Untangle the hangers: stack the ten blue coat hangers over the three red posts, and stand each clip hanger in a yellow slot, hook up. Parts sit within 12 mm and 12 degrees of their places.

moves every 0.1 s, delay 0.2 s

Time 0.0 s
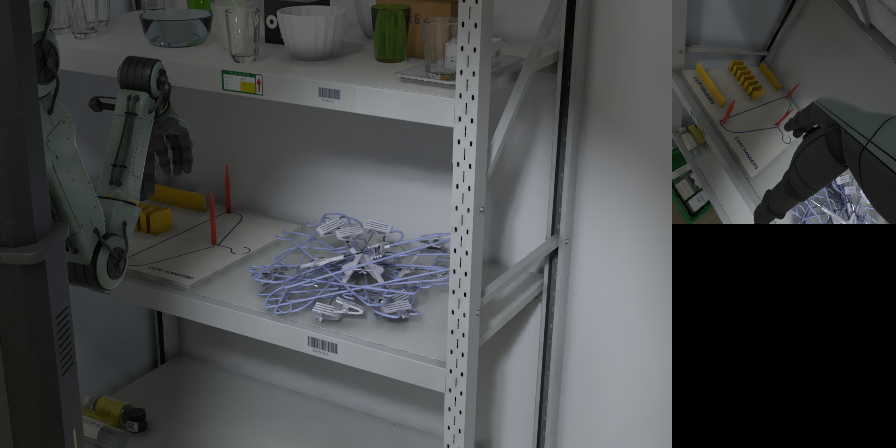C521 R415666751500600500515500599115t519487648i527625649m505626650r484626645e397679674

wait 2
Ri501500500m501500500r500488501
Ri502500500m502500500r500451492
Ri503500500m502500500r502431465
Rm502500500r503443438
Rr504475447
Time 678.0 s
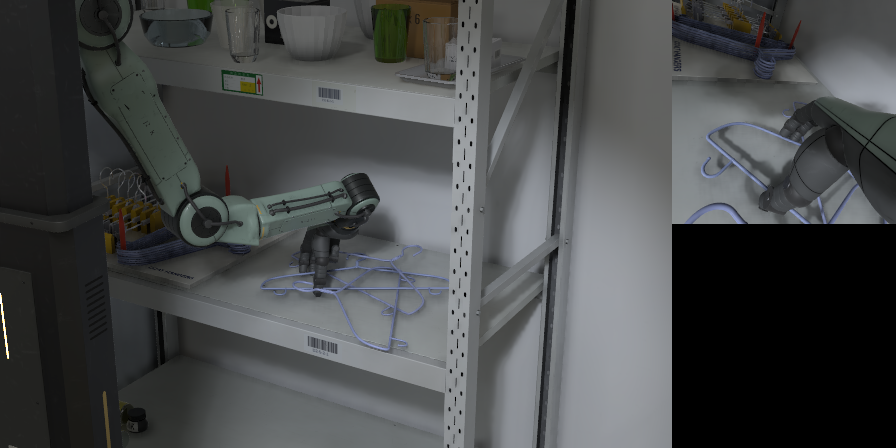C521 R490725763479598497479499598088t519501649i531607650m508611649r486550569e440665692

R499499491498496501500
R498496485498494502500
R497494480498492502500
R497493478498491502500
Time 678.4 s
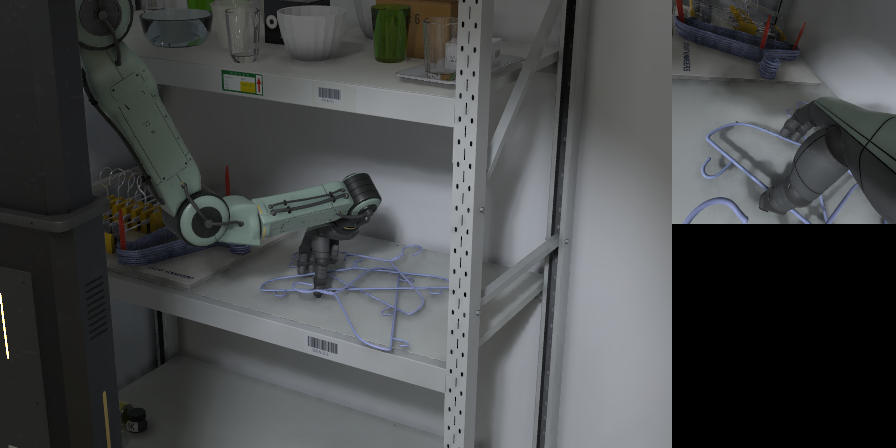C521 R489725760478597494474500597088t519501649i531607650m508610650r486552568e440664692

R497493478498491503500
R497493479498492503500
R498493482499493503500
R501489491500499504500
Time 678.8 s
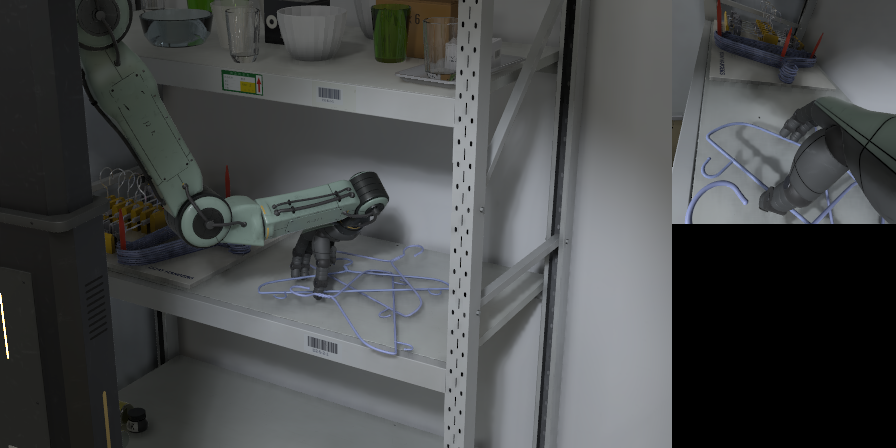C521 R488722750476596489461500592088t519501649i531607650m508610650r486552568e442664690

R503485501501504506500
R503486505502505505500
R503491505502504503500
R501496503501503502500
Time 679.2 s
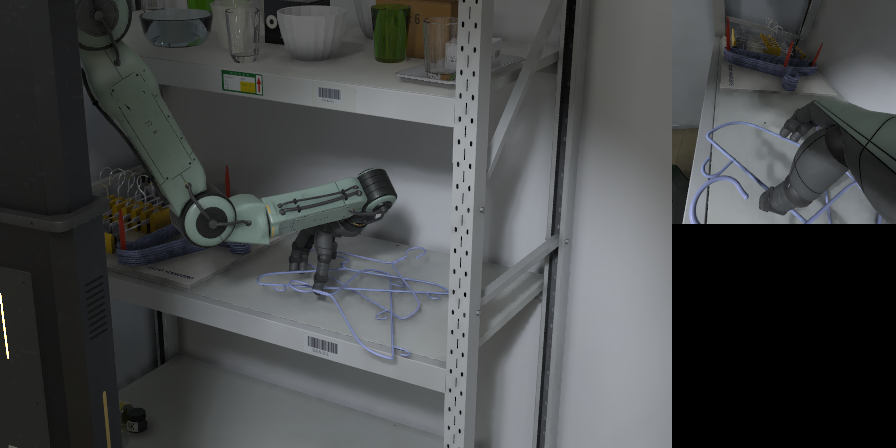C521 R488716748469595492463496593088t519501649i531607650m508610650r486552568e444663690

R500499501500501501500
hold
hold
R503498503501502500500
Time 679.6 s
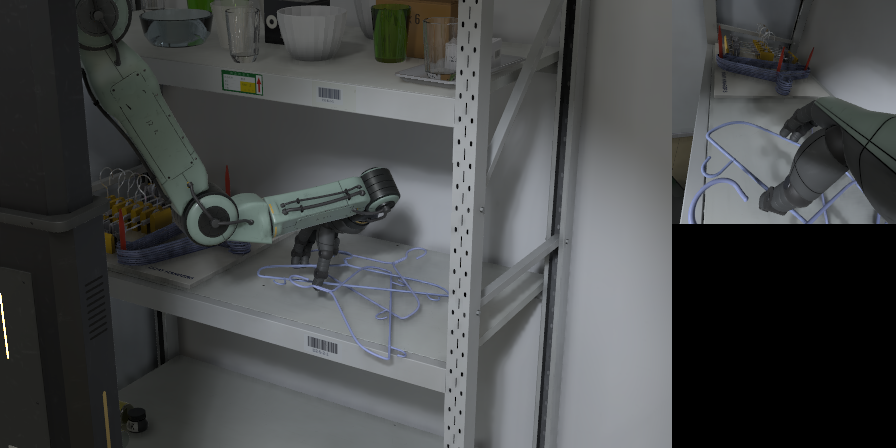C521 R488715749467594493466494594088t519501649i531607650m508610650r486552568e445663690

R505495507502505501500
R509493511504507503500
R511491515505509504500
R512490517505511503500
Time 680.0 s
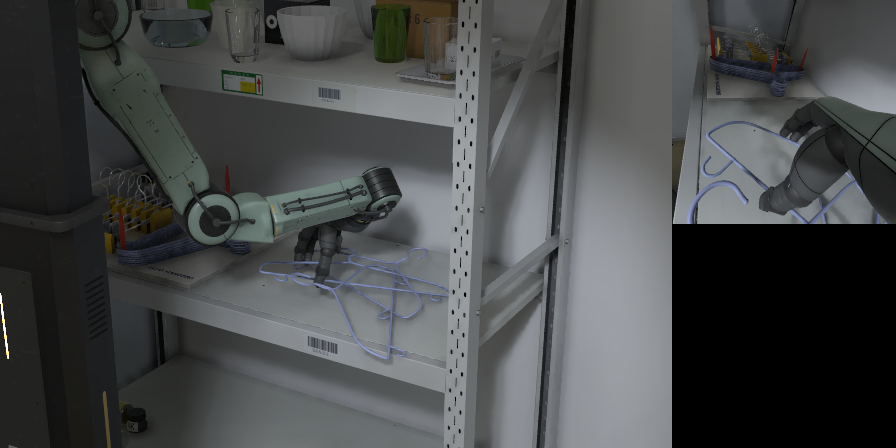C521 R490714752464593499472490596088t519501649i531607650m508610650r486552568e446662690

R512491517506511503500
R512491516506511504500
R512490516506511504500
R510489515506511504500
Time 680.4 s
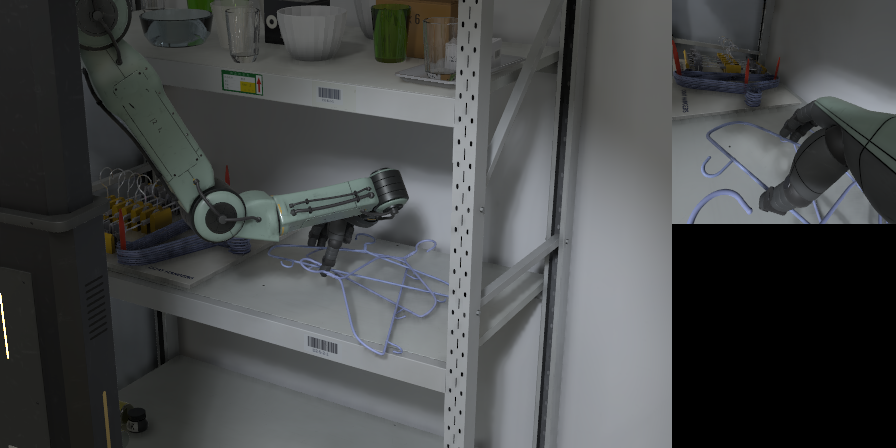C521 R496709760459590512489482598088t519501649i531607650m508610650r486552568e449661690

R506488513505510504500
R500484508504510506500
R495480505503509508500
R492478504503509509500
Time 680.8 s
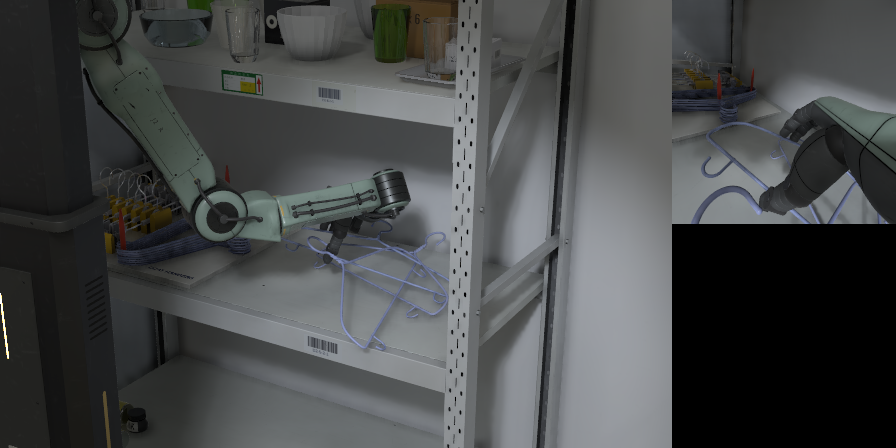C521 R498703767455586525506475597088t519501649i531607650m508610650r486552568e448662689

R491478504503510509500
R491478504503509509500
R491479504503508509500
R492480504502509508500
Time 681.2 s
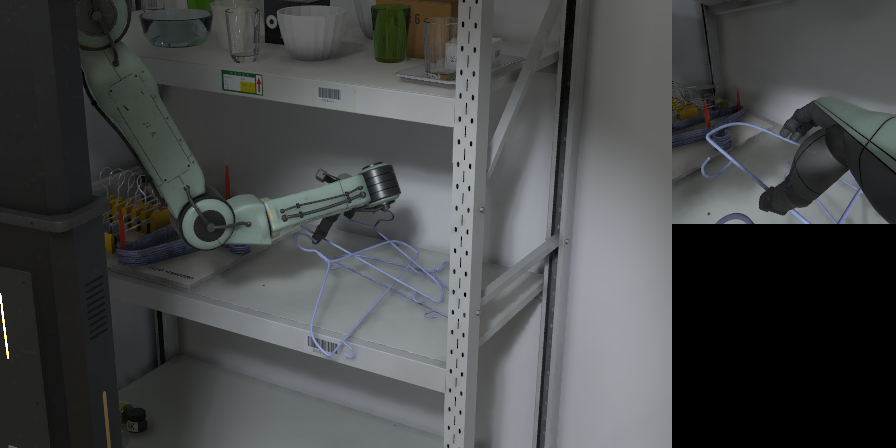C521 R494693769448578536523473593088t519501649i531607650m508610650r486552568e442665687

R492479504502509508500
R491479503502508509500t502524500m500487499
R491479504503508509500
R491481505504506508500
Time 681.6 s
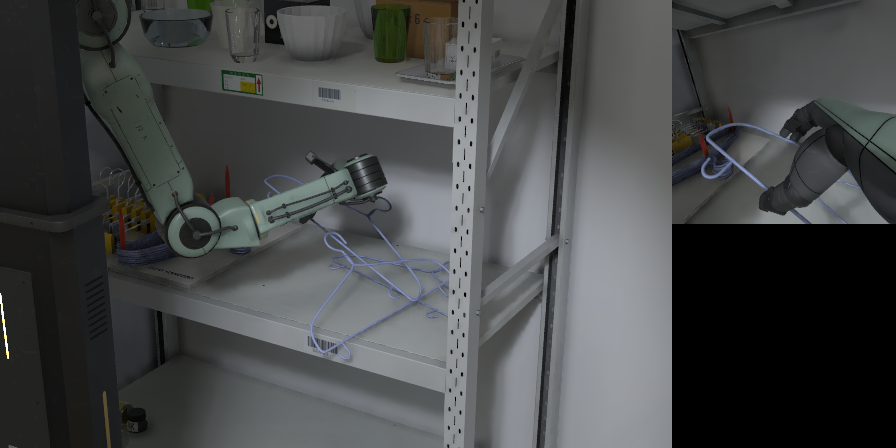C521 R491683771444570545539474588088t519501649i531607650m508610650r486552568e436667685

R491481508504502507500
R489483511505497505500
R489485513507493503500
R491489512506493502500
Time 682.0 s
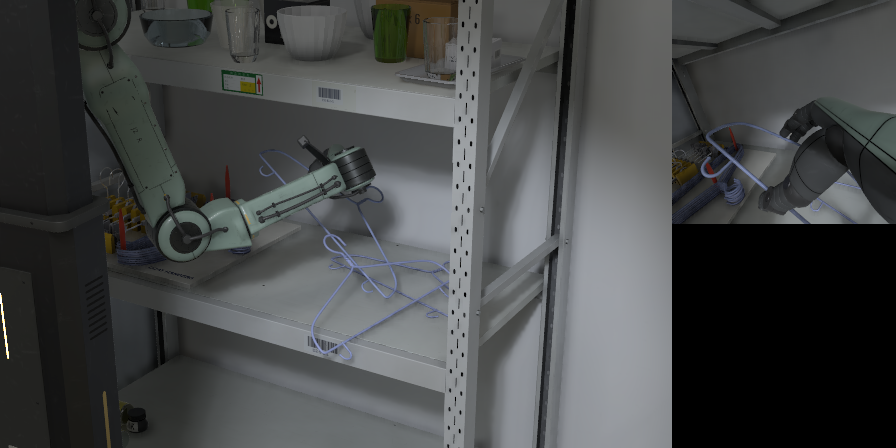C521 R486674775439561551545473585088t520501649i531607650m508610650r486552568e434668684

R495492508504495501500
R498495504503497501500
hold
R499500500500500500500
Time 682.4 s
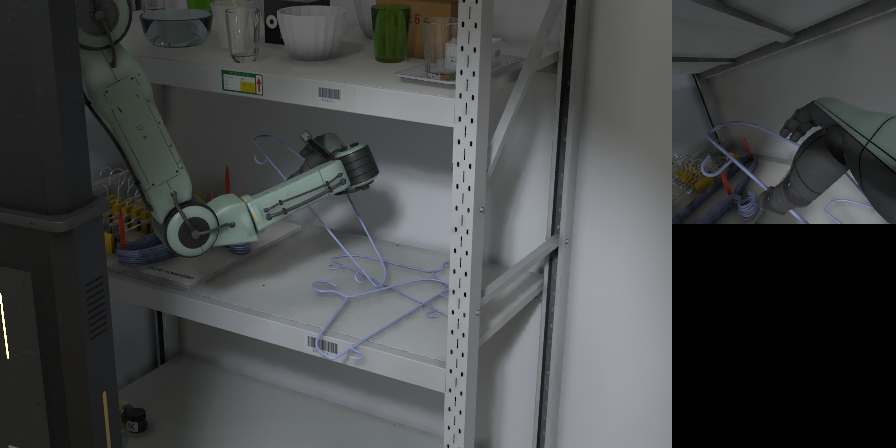C521 R483670779434555550539468587087t520502649i531605650m508610650r486552568e437667687

Rt500520496i500486498m500486498
Rt500517496i500485498m500485499
Rt499494500i501500500m500501501r500496512
Rt499490502i501504501m500504502
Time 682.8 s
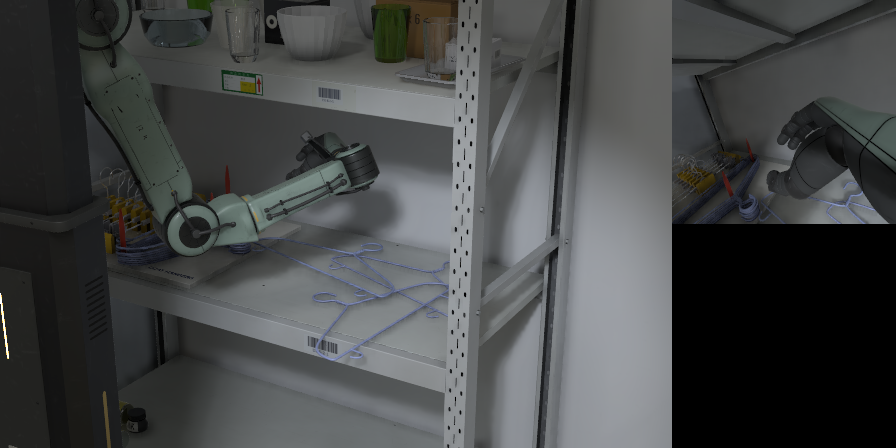C521 R483670779434555550539468587031t521536646i530584648m508588648r486552568e436667687

Rt499494502i501501501m500501501
Rt500502501m500496501
Rt500504500i500496500m500496500
Rt500505500i500496500m500495500
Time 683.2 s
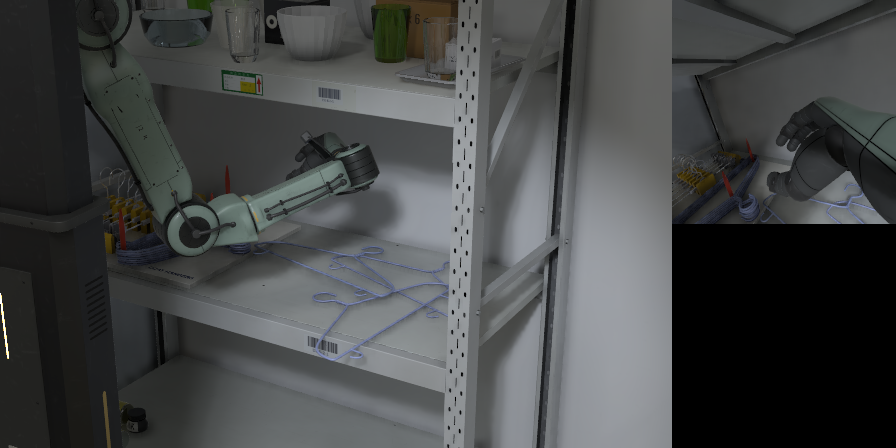C521 R483670779434555550539468587040t520528649i531585650m508590650r486548579e436667687

Ri500496500m500495500
Rt500503500i500496500m500495500
Rt500503500i500496500m500495500
Rt500503500i500496500m500495500
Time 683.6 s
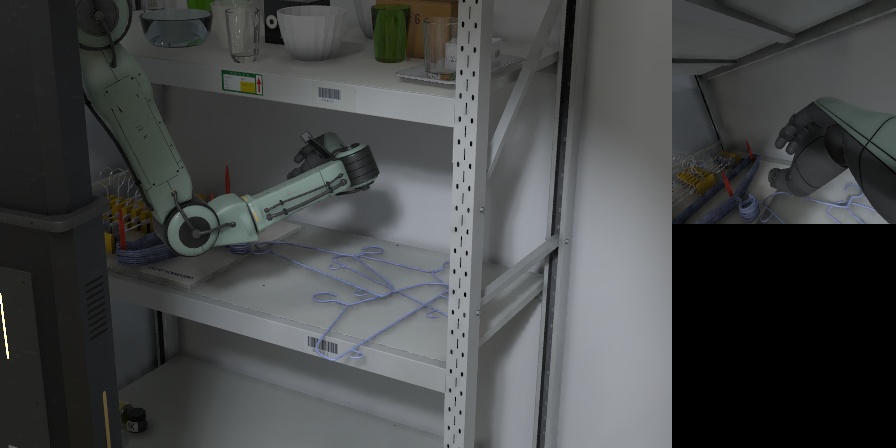C521 R483670778434555550539468587030t520533649i531580650m508584650r486548579e436667687

Rt500504500i500496500m500495500
Rt499504500i500496500m500495500
Rt499504500i500496500m500495500
Rt500504500i500496500m500495500
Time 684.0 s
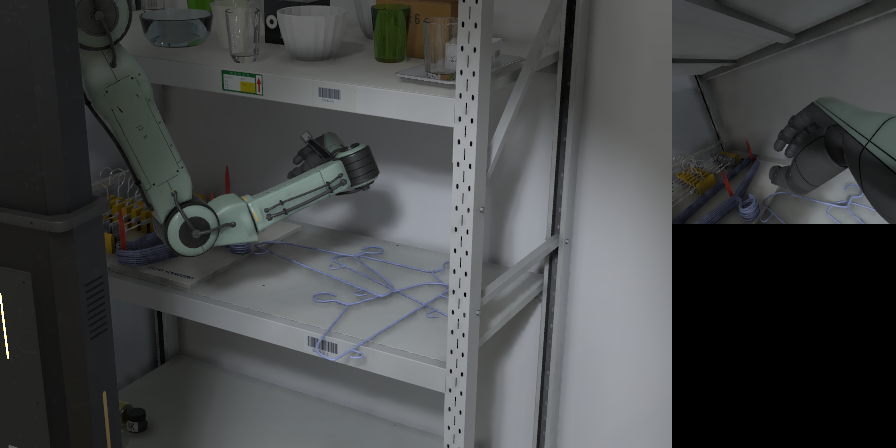C521 R483670779434555550539468587020t520537649i531575650m508577650r486548579e436667687

Rt500504500i500496500m500495500
Rt500504500i500496500m500495500
Rt500504500i500496500m500495500
Rt500504500i500496500m500495500
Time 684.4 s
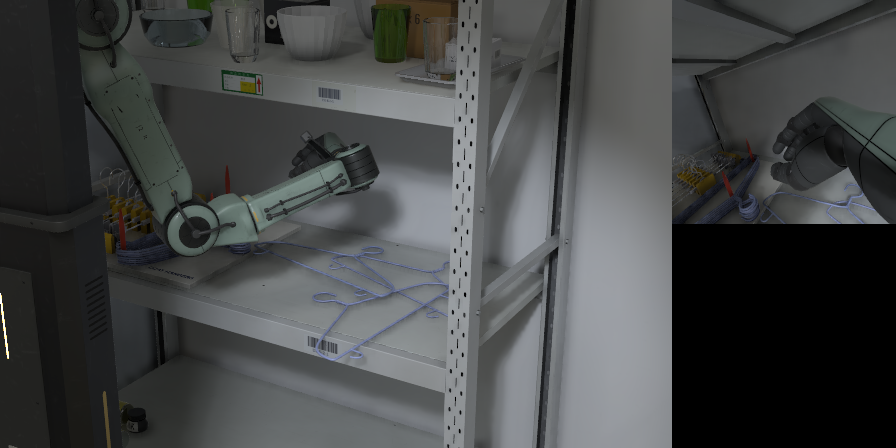C521 R483670779434555550539468587009t520542649i531570650m508571650r486548579e436667687

Rt500504500i500495500m500495500
Rt500499500i500502500m500502500
R501504501498501499500t500494500i500507500m500507500
R501509504496502497500t500490500i500510500m500511500
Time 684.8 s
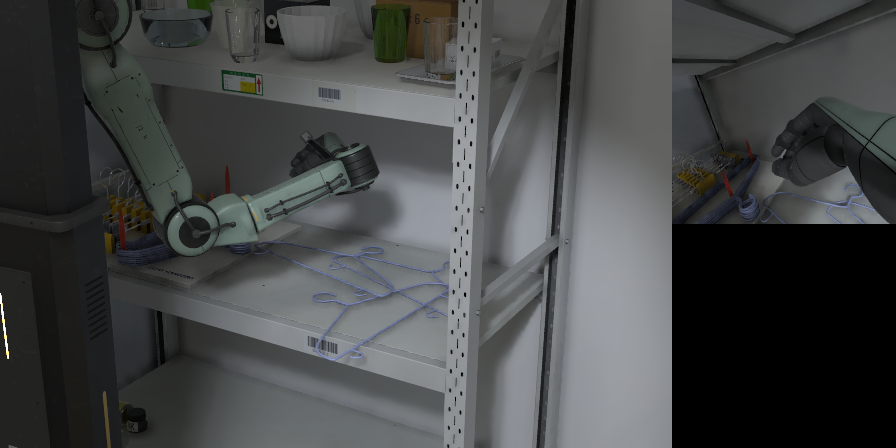C521 R483670779434555550539468587001t520546649i531566650m508566650r486548579e436667687

R501520510491503492500t500489500i500511500m500511500
R501532516486505488500t500489500i500511500m500511500
R502539519483507486500t500489500i500511500m500510500
R502541520482507484500t500489500i500511500m500510500
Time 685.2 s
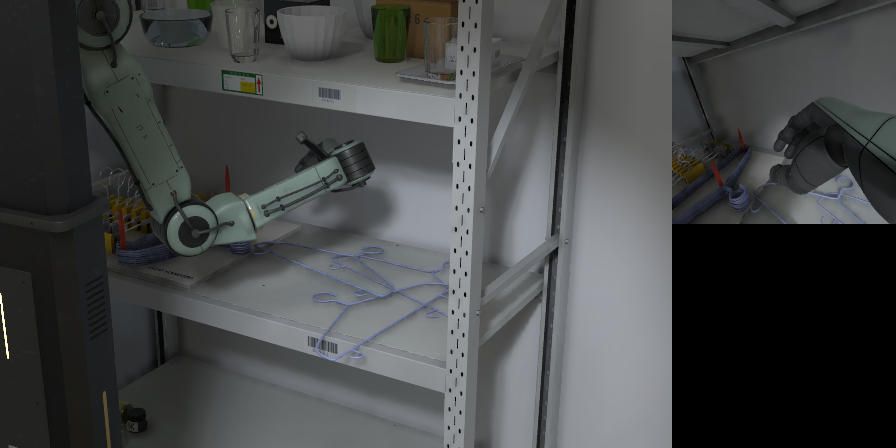C521 R484680783443569545540476588028t520533649i531580650m508580650r486548579e435667688

R502543521481507483500t500489500i500510500m500511500
R502544523481508483500t500489500i500510500m500511500
R502544523481508483500t500489500i500510500m500511500
R502543522482507483500t500489500i500511500m500510500
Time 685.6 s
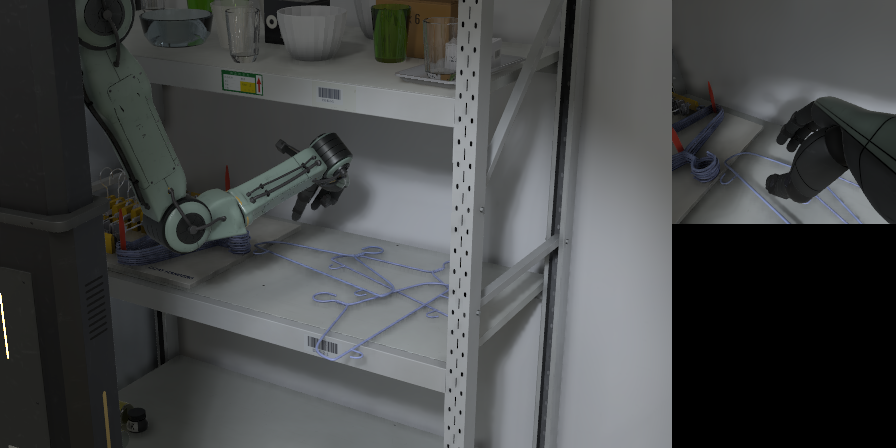C521 R486700791465590527545491589055t519519649i531593650m508594650r486548579e431667693

R502532516487506487500t500489500i500511500m500510500
R501517509493504492500t500489500i500511500m500511500
R500506503497501496500t500489500i500510500m500511500
Rt500489500i500510500m500511500
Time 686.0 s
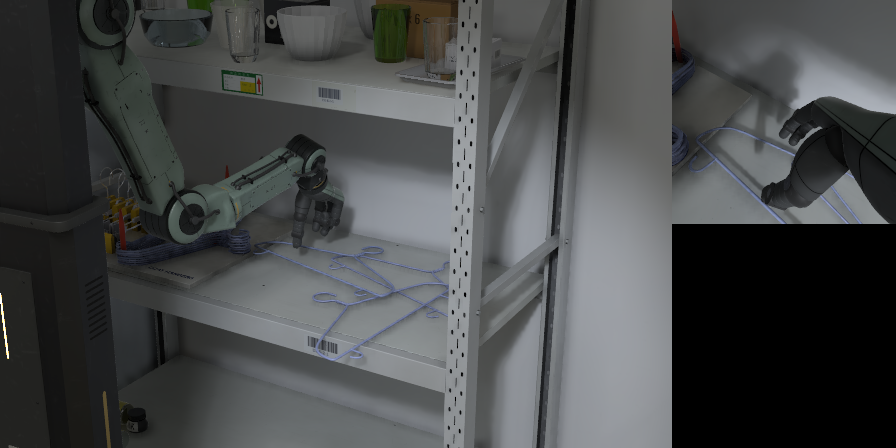C521 R488715798484598509552501586083t519505649i531608650m508608650r486548579e429666699

R500500500t500489500i500510500m500510500
Rt500492499i500508500m500508500
hold
hold
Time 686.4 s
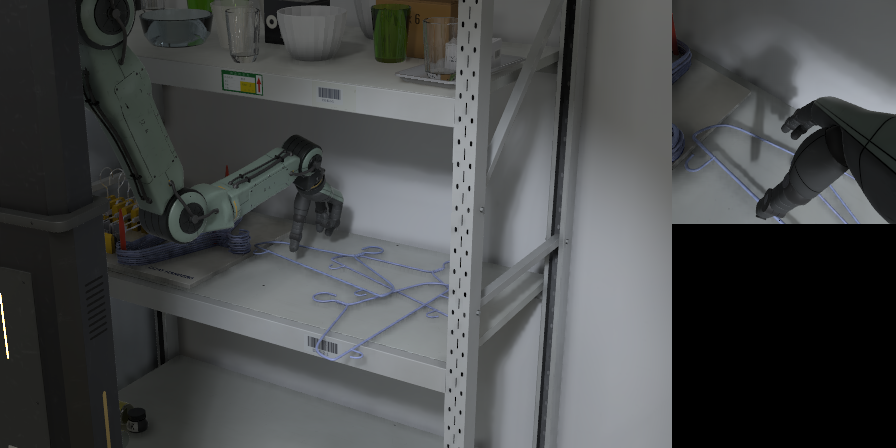C521 R488715798485598508552501586111t519491648i531622650m508621650r486548579e429666699

Rt500499500
Re500504500
Re500508500
R500499500e500510501
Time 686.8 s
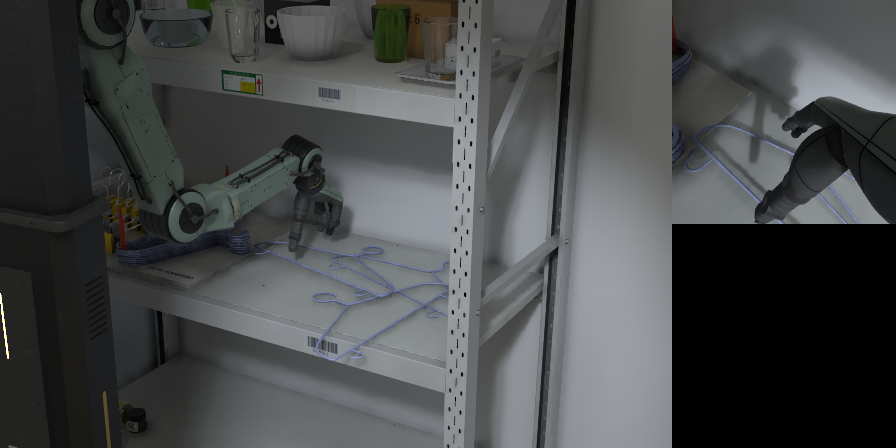C521 R488715798485598508552501586115t519489648i531623650m508623650r486548579e429667699

Re501512502
Re501515502
Re502517502
Re502517503
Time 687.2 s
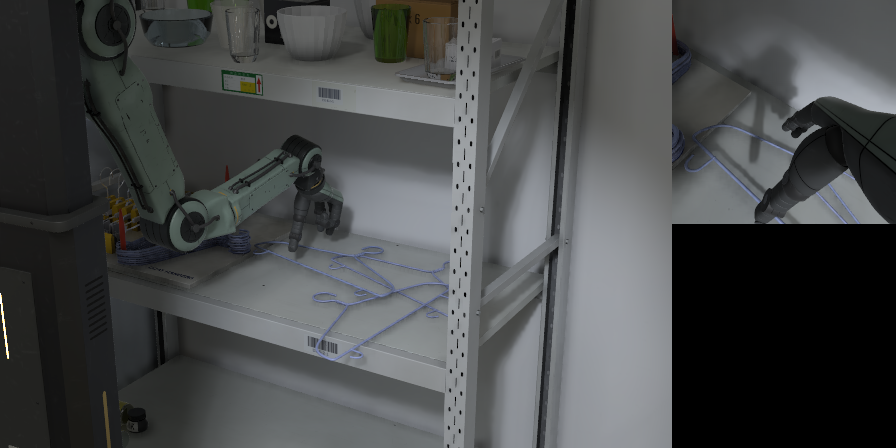C521 R488715798485598509552500586115t519489648i531623650m508623650r486548579e429672700

Re503517504
Re503518504
Re503518504
Re504517505
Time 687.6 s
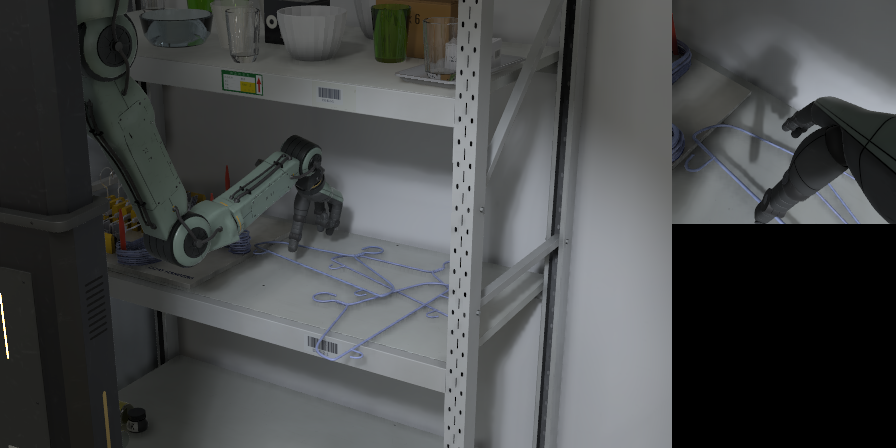C521 R488715798485598509552500586114t519489648i531623650m508623650r486548579e430680701

Re504516505
Re503515504
R500501500e503512504
Re502510503
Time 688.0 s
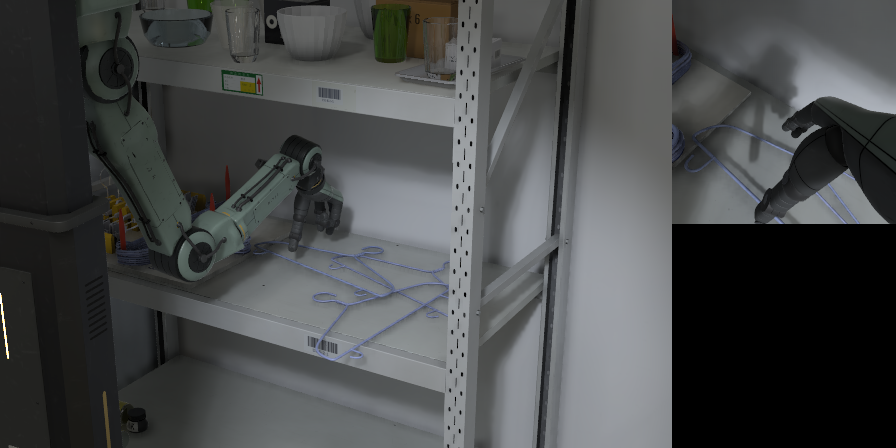C521 R488715798485598509552500586114t519489648i531623650m508623650r486548579e432688703

hold
Re501504502
hold
hold
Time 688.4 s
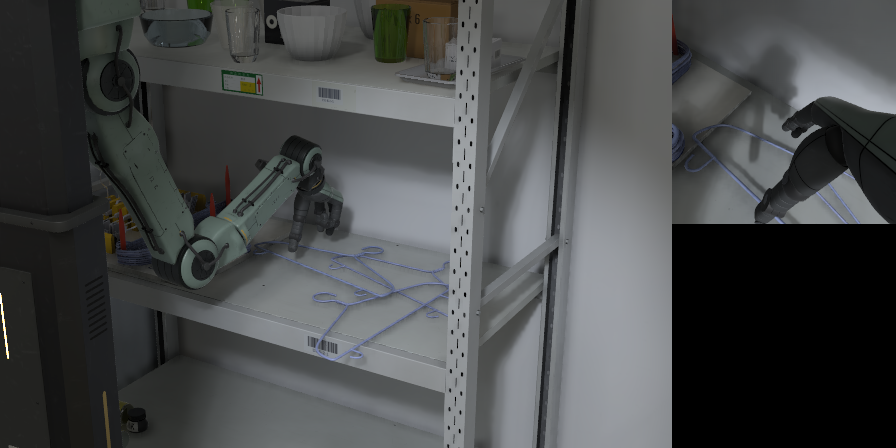C521 R488715798485598509552501586114t519489648i531623650m508623650r486548579e433691704

hold
hold
R499507501500501500500
R498514501
R497520501
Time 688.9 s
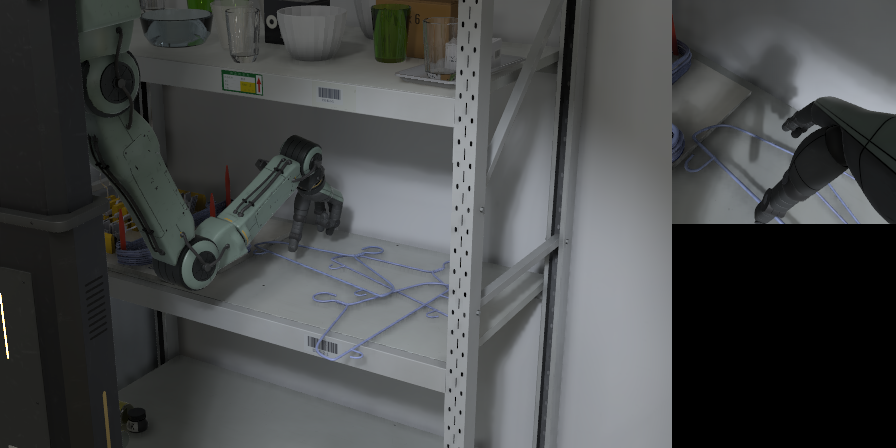C521 R488715798485598509552501586115t519489648i531623650m508623650r486548579e433691704

R497523502
R497518501
R498511500
R499505500
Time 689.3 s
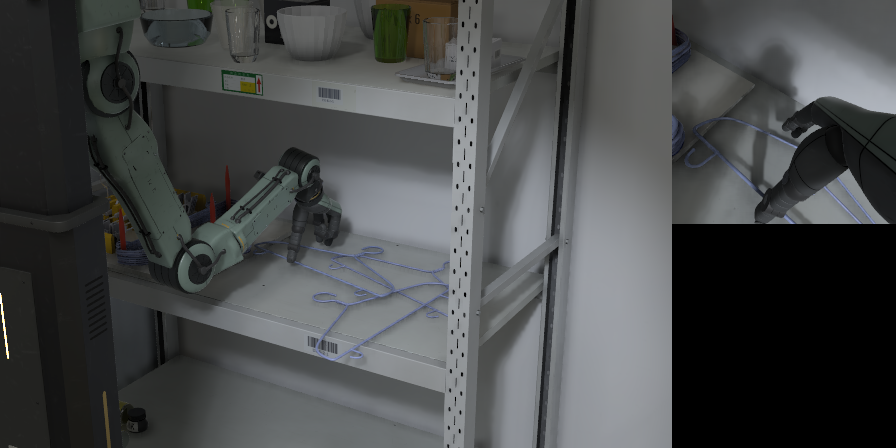C521 R486724798485598508552501585114t519489648i531623650m508623650r486548579e430692702

hold
R500502500
hold
Rt500502500i499499500m500498500
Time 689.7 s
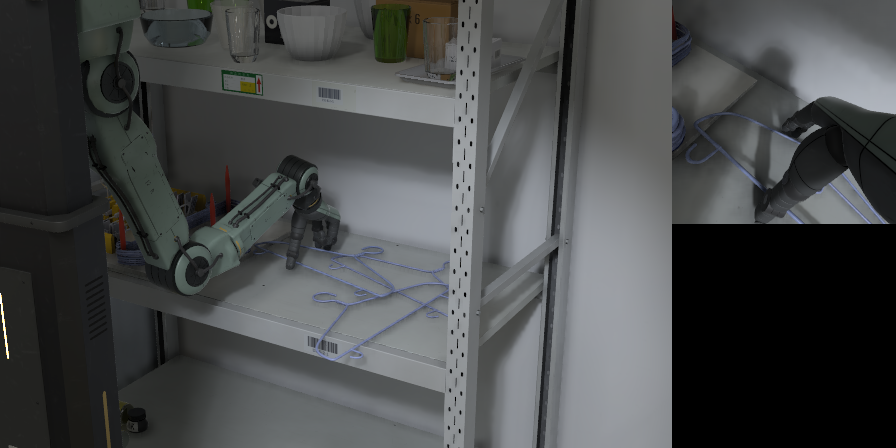C521 R486725798485599509552500585114t519489648i531623650m508623650r486548579e430693701

Rt500505501i499496500m500495500
Rt500506500i500496500
Rt500505500i500496499m500494500
Rt500504500i500496500m500494501
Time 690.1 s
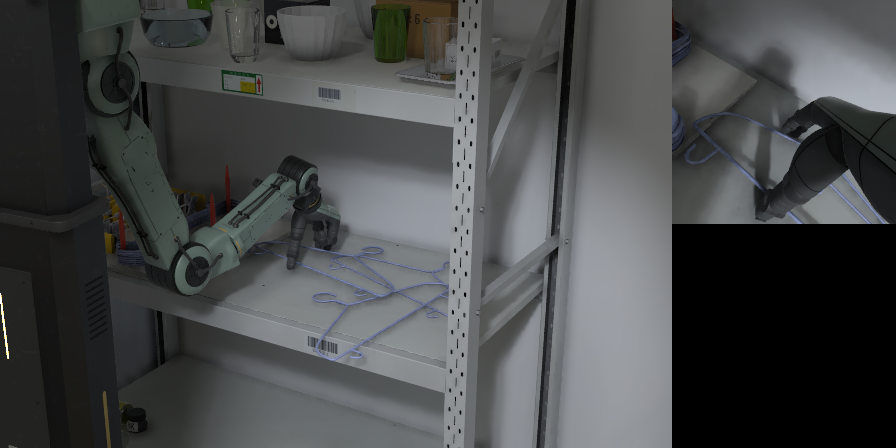C521 R486726799485599509552500585106t519494649i530619650m508621649r486548579e430693701

Rt500505500i500495500m500494501
Rt500505500i500494500m500494500
Rt500501500i500499500m500499500
Rt500510502i500497501m499496501r500500499
